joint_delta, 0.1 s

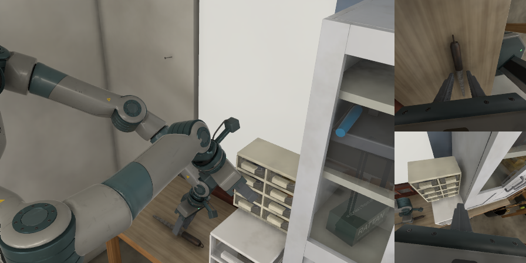R joints 93 41 -91 96 -112 60 -139, 790 -187 1178, 58 22 -78, 35 -94 0, 0. L joints 68 4 -127 36 -70 72 -14, 626 168 732, -32 18 -93, -70 -70 11, 40. Torso joints 842. Camera 607 -920 1806, 6 85 -52, 100 -7 0

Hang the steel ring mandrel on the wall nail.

L480486502459499498480500
